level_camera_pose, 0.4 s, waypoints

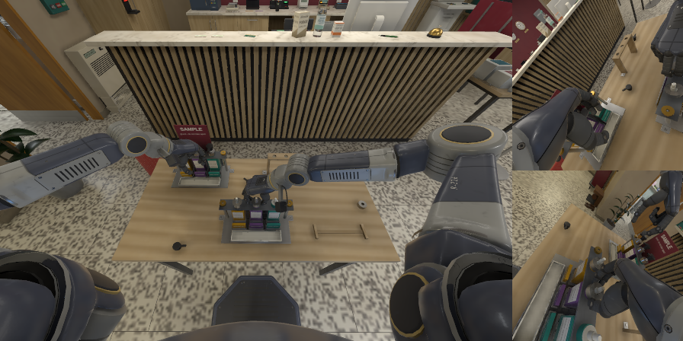R 2 568 297, 0 100 0, -97 0 25, 28, tips 15 26 125, 24 67 126, 6 69 126, -10 41 58, -21 40 53. L -219 476 389, 0 100 0, -57 0 -82, 41, tips 15 -19 124, 24 -75 126, 6 -75 126, -10 -40 66, -21 -39 59. Base. Head 0 52. Camera 720, 0 79 61, 100 0 0
R500642324500600500403500525028t500500500i500500500m500500500r500500500l500500500 L445619347500600500443500418041t500500500i500500500m500500500r500500500l500500500 B500500500 E500500

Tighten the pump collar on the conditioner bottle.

R500642324500600499426500567013t504527491i498487496m500486495r499501498l500501498 Lt501501500r500499499
